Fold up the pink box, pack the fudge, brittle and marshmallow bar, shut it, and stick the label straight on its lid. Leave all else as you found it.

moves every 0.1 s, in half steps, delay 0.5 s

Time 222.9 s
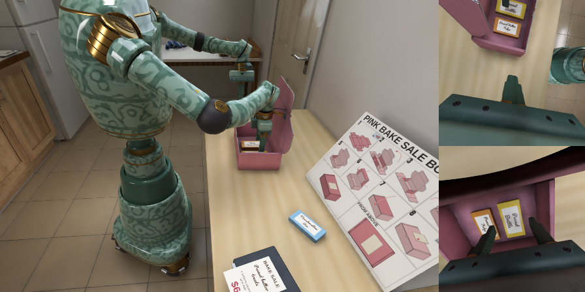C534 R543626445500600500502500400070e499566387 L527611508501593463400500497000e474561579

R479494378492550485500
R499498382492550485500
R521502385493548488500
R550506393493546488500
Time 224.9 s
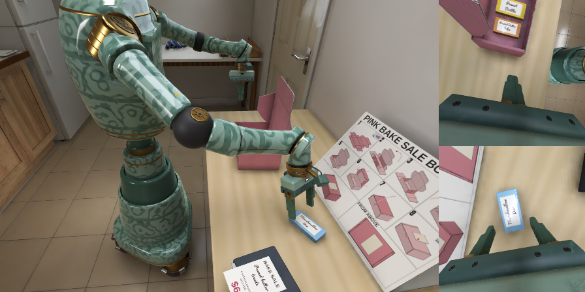C534 R565636367518595475420500441074e488563364 L527611508501593463400500497000e474561579

R522516466500502500500
R521516470
R511518482
R502518494
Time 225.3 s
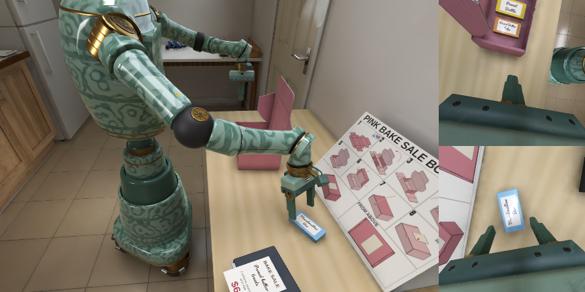C534 R565637366518595475420499441074e489563365 L527611508501593463400500497000e474561579

R498518499
R499518502
R500516500
R500510500
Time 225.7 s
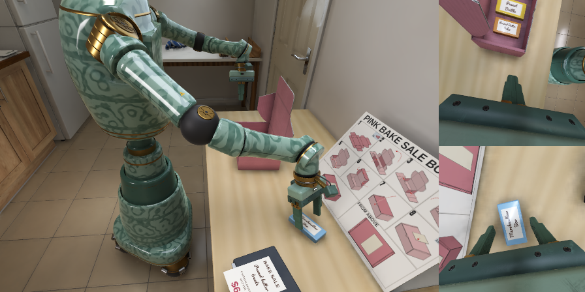C534 R570641359517595474419499441074e492564371 L527611508501593463400500497000e474561579

hold
R498500499
R498500499500500500466
hold
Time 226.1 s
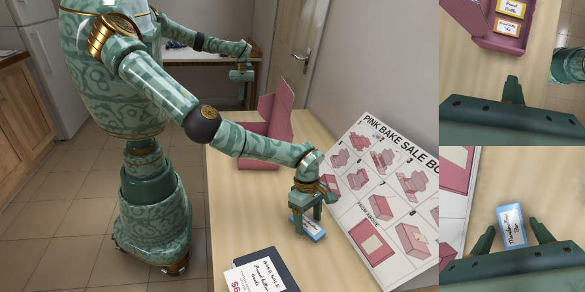C534 R570645359518595474419499441074e493566373 L527611508501593463400500497000e474561579

hold
hold
hold
hold
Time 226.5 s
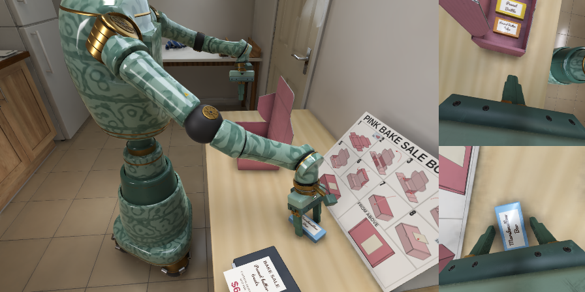C534 R570646359518595474419499441071e493566374 L527611508501593463400500497000e474561579

R500452500
R497406503
R484406514502496501500
R471430531503490503500
R450450555504480507500
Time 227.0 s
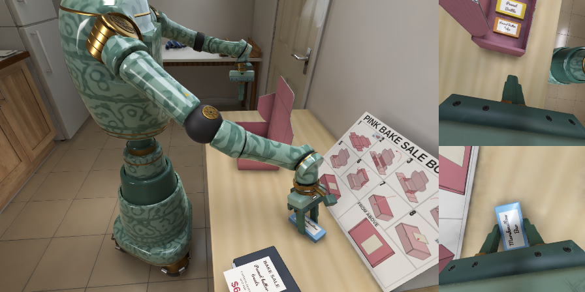C534 R570646359518595474419499441048e493566374 L527611508501593463400500497000e474561579

R432466575504474509500e468480458
R421474584503470511500
R418476590505468512500
R419480592507468512500
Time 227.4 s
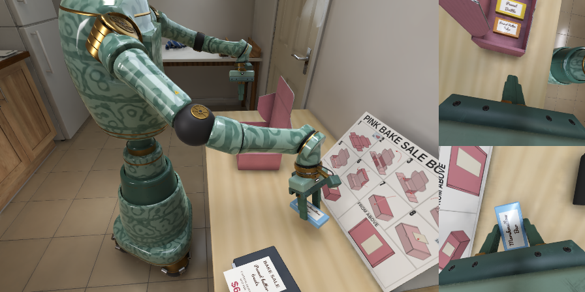C534 R566628363519595476421500438048e487560361 L527611508501593463400500497000e474561579

R422480595507468512500
R431482601505468512500
R445484609504466509500
R465488615502462501500
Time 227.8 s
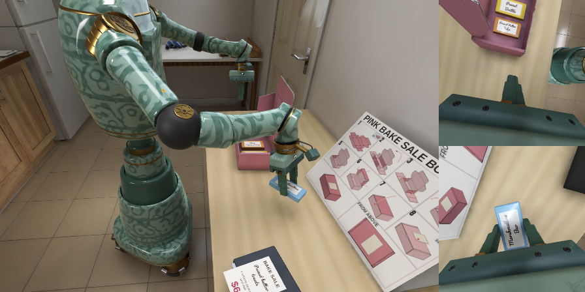C534 R550622381517597482437497422048e481557353 L527611508501593463400500497000e474561579

R484492620503462490500
R500498622502462486500
R513500622502462486500
R519500621502464484500
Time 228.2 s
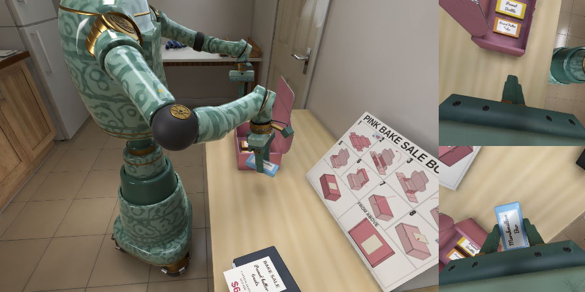C534 R536618403513599489458496409048e482557355 L527611508501593463400500497000e474561579

R519500613502468486500
R510498569501480490500
R502498523
R499500502502498499500
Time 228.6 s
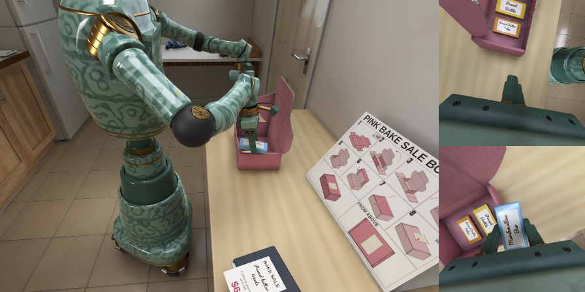C534 R535618430523597495487499401048e490564368 L527611508501593463400500497000e474561579

hold
hold
R502528499
R507560498
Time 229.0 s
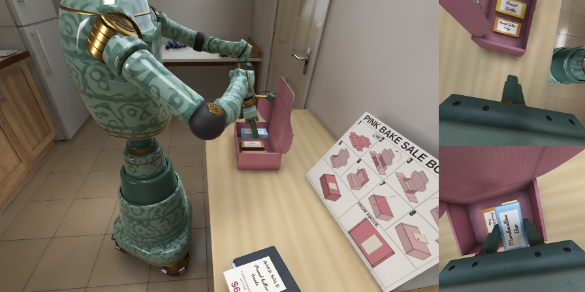C534 R538618445531595500502499400048e495567378 L527611508501593463400500497000e474560579

R513578497
R515578498
R510560501
R504538501 L500502492
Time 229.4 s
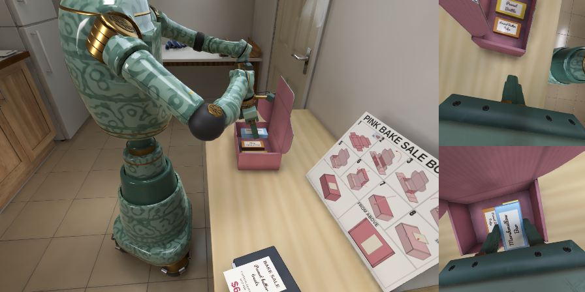C534 R538621445531595501503500400048e494568378 L527611508501593463400500497000e474560579

R500528500 L503514451
R498524499 L507528413
L509534413
R499502498500500500514 L505536435
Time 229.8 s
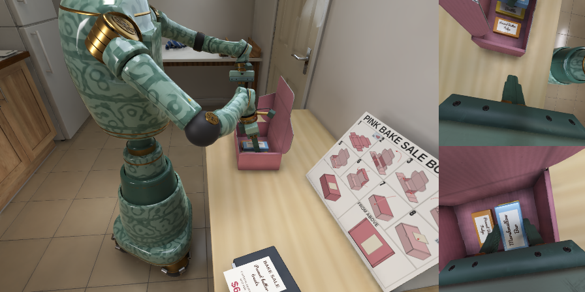C534 R541637445531595500503500400048e491575382 L527611508501593463400500497000e474561579

L502542463
R498490501 L500548485
R496448501 L499542498
R492404498 L500528500
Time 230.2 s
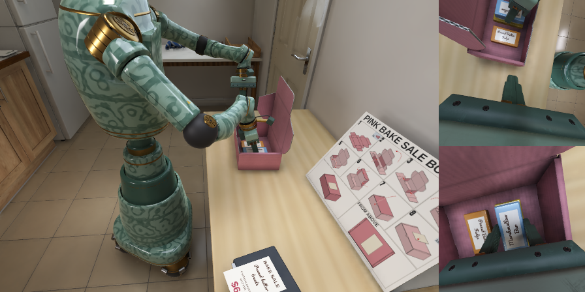C534 R541642445531595501503500400048e490577383 L529616494501593463400500497000e480565568

R494400492e521456475 L500518500
R500418484501500502500 L500510500
R511446461507498504500 L500508500
R521468439514496508460 L499510502500500500500
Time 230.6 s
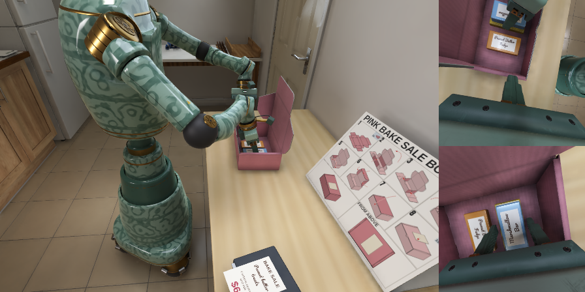C534 R541637445531595501503500400062e491575382 L529626489501593463400500497000e480570563

R531480415522494512460 L499514502
R540482399524494511460 L499516502
R543480394524494511478 L499516502
R543480396524494511500
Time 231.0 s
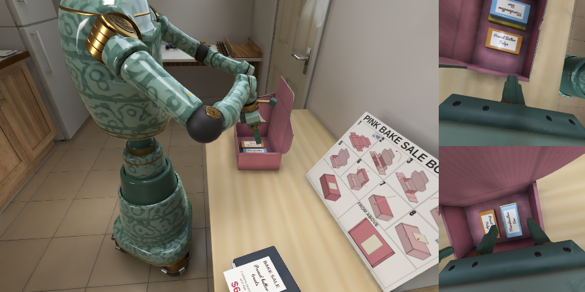C534 R541619441530595503503502400062e493567374 L529628489501593462400500497000e479571562

R545484411522494510500
R547488432519496507500
R562490461509498505500
R576494486
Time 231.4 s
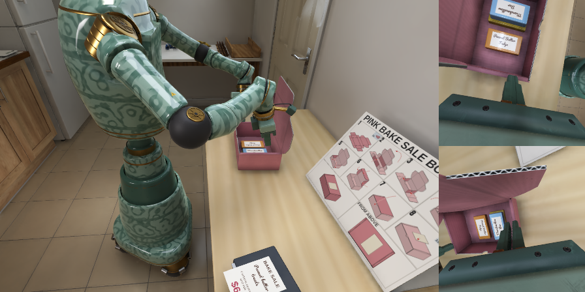C534 R549614420522595521507520402000e485560359 L529628488501592462400500497000e479571562

R571498507500500500500
R554500521504500499500
R527500536509498498500
R500500548513496499500
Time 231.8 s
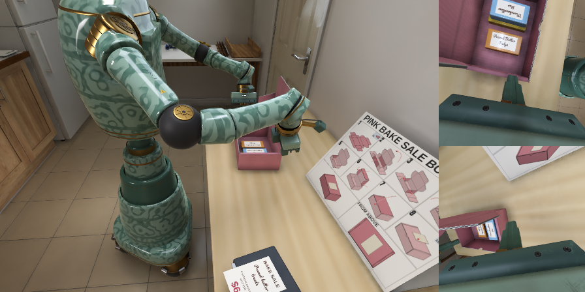C534 R560611404515593535508534406000e485558358 L529628488501592462400500497000e479571562

R470502535516496500500
R448502517519498499500
R429502508516498500500
R420500511515496500500
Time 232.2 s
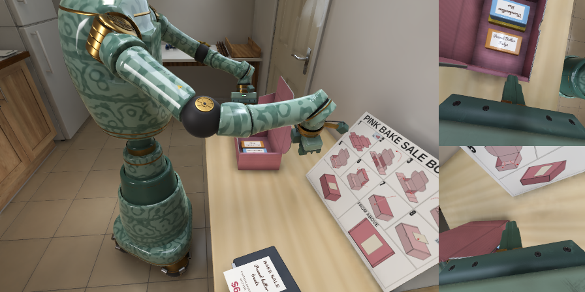C534 R571611408515591539509538408000e494558368 L529628488501592461400500497000e479571562

R427498526508498488500
R438494539498500477500
R458488549484504475500
R480484551474508474500
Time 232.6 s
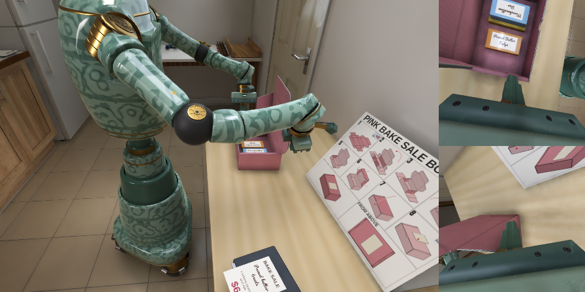C534 R559611413514584552511551414000e486562361 L529628488501592461400500497000e479571562

R497482549466514478500
R506482545462518486500
R514484541460518493500
R521486539459518497500
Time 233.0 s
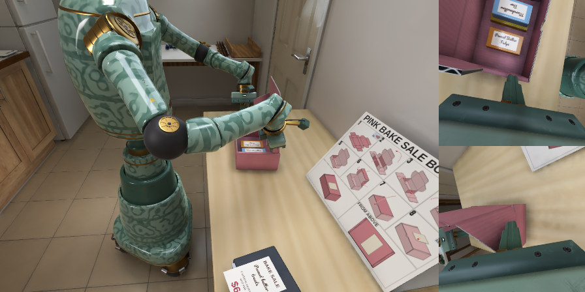C534 R547610420527584548517545412000e475562352 L529628489501592462400500497000e479571562

R535490545469514498500 L499516498
R550494551480508499500
R563498544489504501500
R568498533
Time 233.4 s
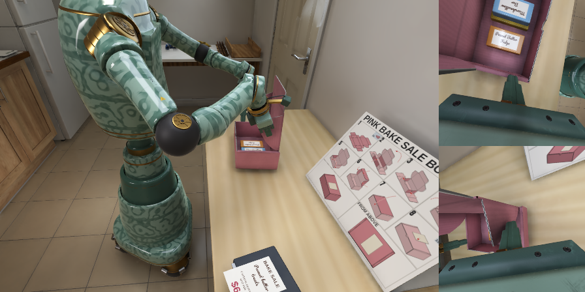C534 R548606431541590515508513401000e484563361 L529628489501593462400500497000e479571563

R545498518
R519498507
hold
hold
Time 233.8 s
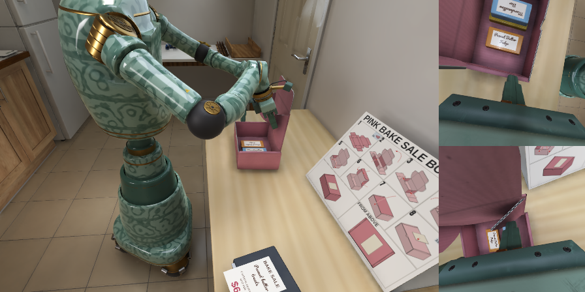C534 R557605439542591501503500400000e497564378 L529628489501592462400500497000e479571562

R480466505501498498500
R458432509501496498540
R457416513501496498540
R470410519499498498540
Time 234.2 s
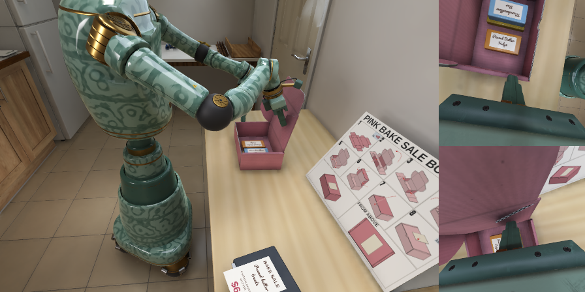C534 R563605442542591501503500400000e499563383 L529628489502592462400501497000e479571562

R486398529499498498540
R497394534499500498540
R511410534501500498520
R527434530501500498500
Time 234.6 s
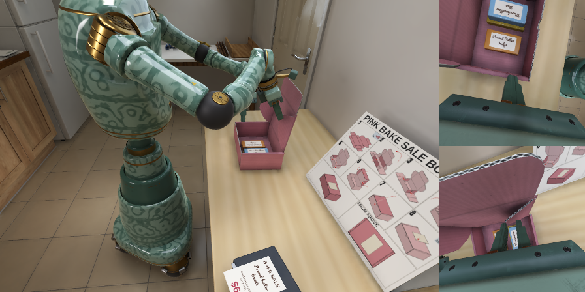C534 R556593444543590503505500400040e500559380 L529628489502592462400501497000e479571562

R555460527
R578480525499500498500
R582496525
R573510520
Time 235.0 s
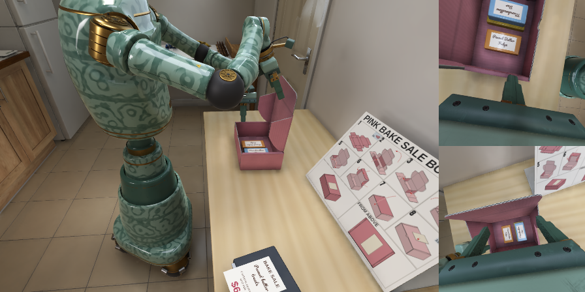C534 R555572451546589503505500400100e507546385 L529628489502592461400501497000e479571562

R546530513
R517546505
R490544499
R466534497502500501500
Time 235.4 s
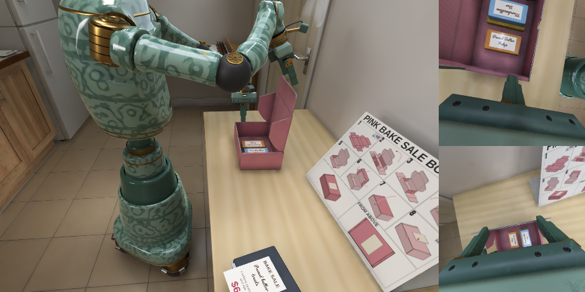C534 R569566457546589502505499400100e511542397 L529628489502592461400501497000e479571562

R437522495501500504500
R412514495500500508500e489516464
R402516494499500510500
R400522495498500514500
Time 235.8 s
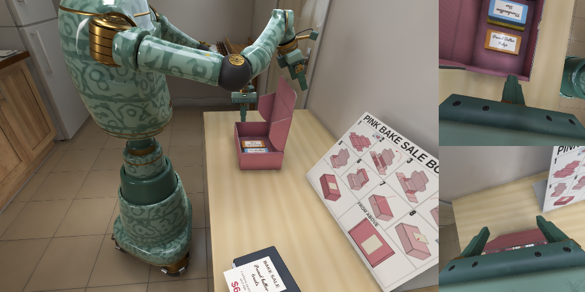C534 R574574458547588502505499400100e510546400 L529628489502592461400501497000e479571562

R400534495499500520500
R402544494498500524500
R407556493497500526500
R410562496498500529500e489526487
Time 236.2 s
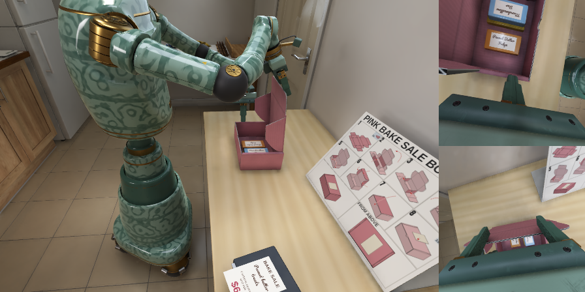C534 R556577457543590502505500400100e508549392 L529628489502592461400501497000e479571562

R418572496498500529500e484540491
R428580497499500527500
R436580497500500523500
R445580497499500518500
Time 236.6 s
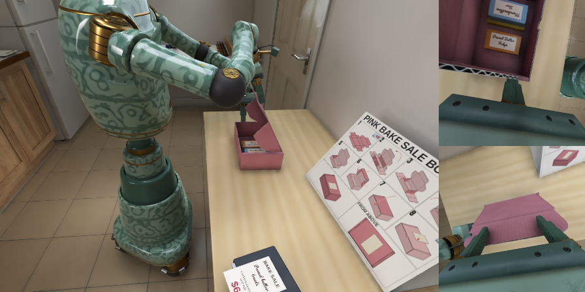C534 R535587456529596501505500400100e506550387 L529628489502592461400501497000e479571562

R453578498500500516500
R459576497499500512500e469554498
R471574498500500506500
R484574500501500504500
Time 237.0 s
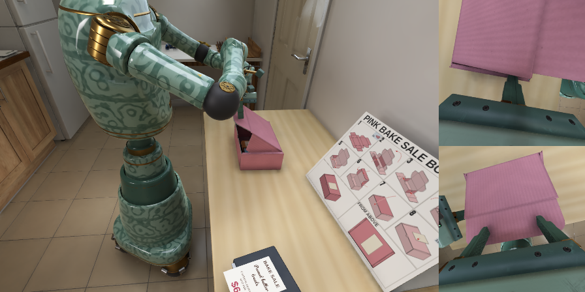C534 R518604456510599500505500400100e502559385 L529628489502592461400501497000e479571562

R494572500
R500572500
R502572501
R500572500
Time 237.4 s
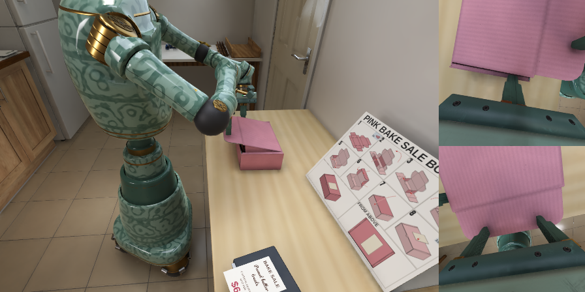C534 R509621455501600500505500400100e496571385 L529628489502592462400501497000e479571562

R502546499
R504516499
R523496500
R537488502
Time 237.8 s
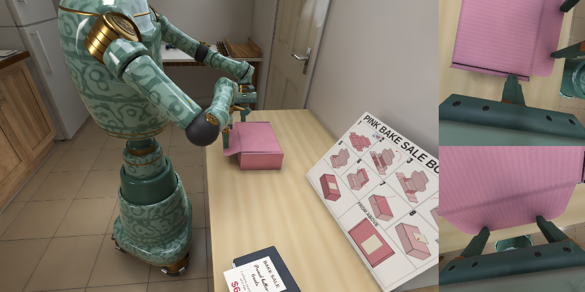C534 R508636455501600499505499400100e490579386 L529628489502592462400501497000e479571562

R539474502
R532462503
R527456501
R520456501
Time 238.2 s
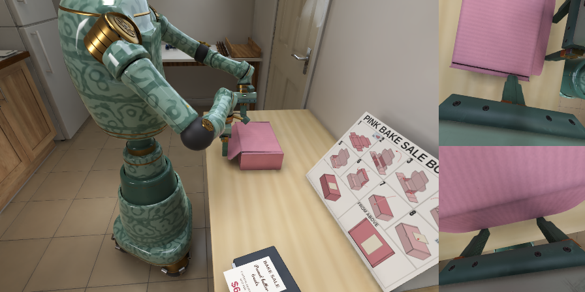C534 R509642455500600499505499400100e488581387 L529628489502592462400501497000e479571562

R518456501
R518458501e513484499
R523464500
R529474502
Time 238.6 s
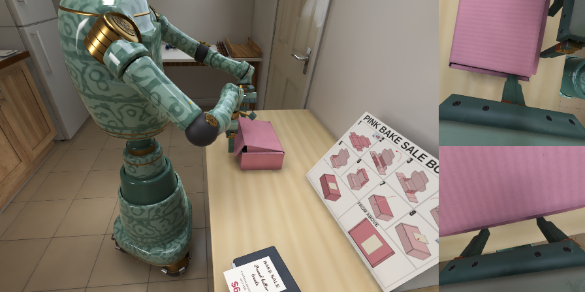C534 R515634455500600500506500400100e492577388 L529628489502592462400501497000e479571562

R529490502
R522504502
R515514500
R506518500
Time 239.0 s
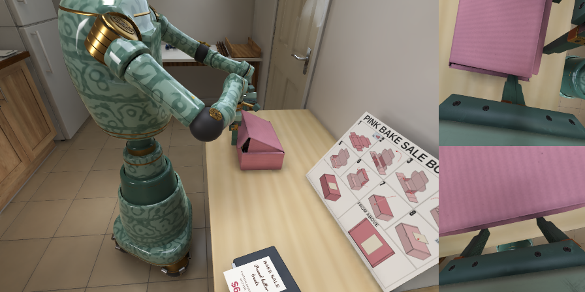C534 R518627455500600500505500400100e495573388 L529628489502592462400501497000e479571562

R502512501
R502508501
hold
hold
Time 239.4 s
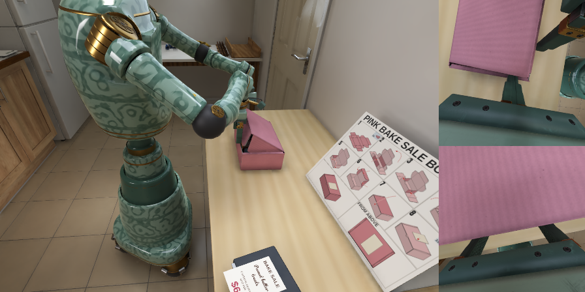C534 R522628456500600500505500400100e495573389 L529628489502592461400501497000e479571562

L500472508501498502500
L505428514501496502500
L514404504502496501500
L517412490
L519440470
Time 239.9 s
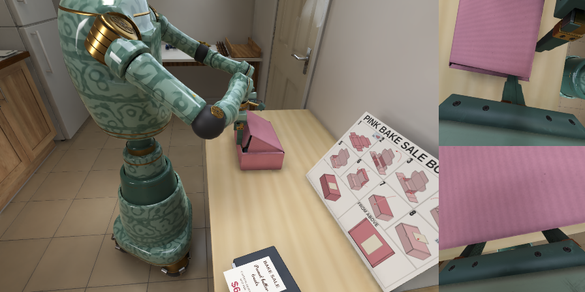C534 R522628456501600499505499400100e495573389 L529628489502592462400501497000e479571562

L516472457
L510500457
L501522467
L490538483
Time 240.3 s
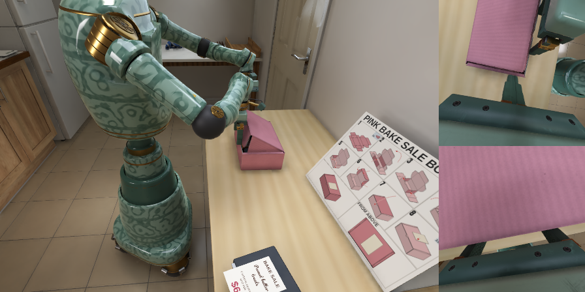C534 R522628456501600499505499400100e495573389 L532611489503593463400500494000e483562565

R500506500 L483546493
R492496500 L482552497
R484482500502498501500 L488548499
R478466498 L489546501
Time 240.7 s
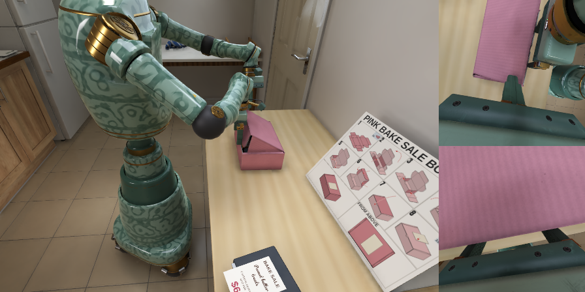C534 R522628456501600499505499400100e495573389 L533610481502593463400500494000e487562558

R472460497 L489542501
R469458498 L494534500
R471460498 L498526499
R484474498 L500514500
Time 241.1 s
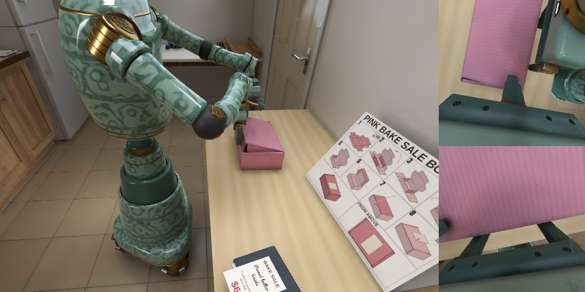C534 R520626456501600500506500400100e495573388 L530620480502593463400500494000e484568557

R494492500
hold
R500500500
L498506499
